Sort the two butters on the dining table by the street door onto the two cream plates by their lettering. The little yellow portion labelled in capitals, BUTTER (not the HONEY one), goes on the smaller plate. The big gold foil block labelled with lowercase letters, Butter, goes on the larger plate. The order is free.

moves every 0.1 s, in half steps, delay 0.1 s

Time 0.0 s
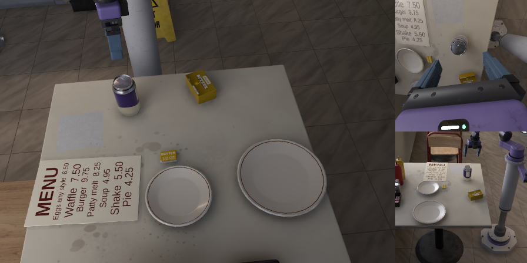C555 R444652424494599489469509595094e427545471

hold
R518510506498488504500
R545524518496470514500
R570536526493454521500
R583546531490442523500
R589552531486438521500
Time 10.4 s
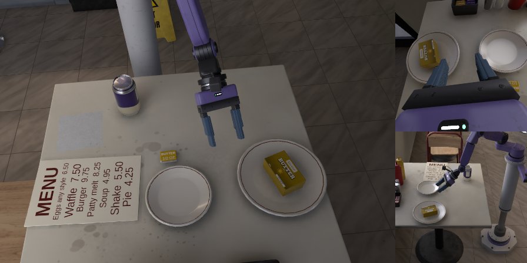C555 R512680369522565427404500471062e476584433

R398522530497512500500
R403524529499512498500
R410528526500510500500
R423530523498510501500
R443530518497510500500
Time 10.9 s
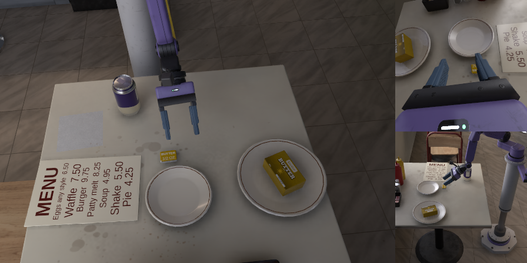C555 R483687378514564424402500482062e464586433

R459528513498508501500
R479518506500506500500
R494506502500502500500
hold
hold
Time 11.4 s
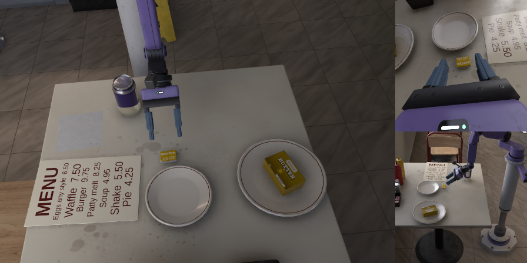C555 R475692380510563423401500487062e463590432

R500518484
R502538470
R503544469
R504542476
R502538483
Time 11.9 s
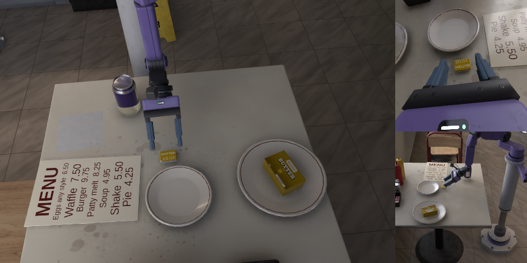C555 R476700374510563423401500487062e464599427

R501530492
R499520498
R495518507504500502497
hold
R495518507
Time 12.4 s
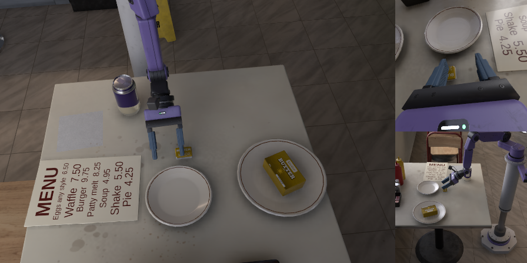C555 R477703372512561421401503487062e463602426

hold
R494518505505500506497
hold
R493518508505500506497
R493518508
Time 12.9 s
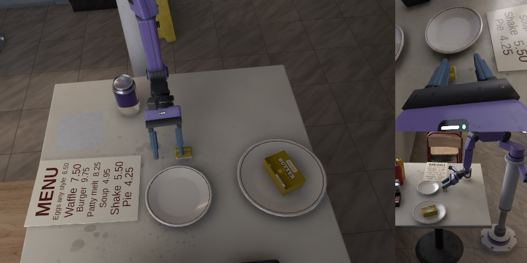C555 R477703372512560421401503487056e463602426

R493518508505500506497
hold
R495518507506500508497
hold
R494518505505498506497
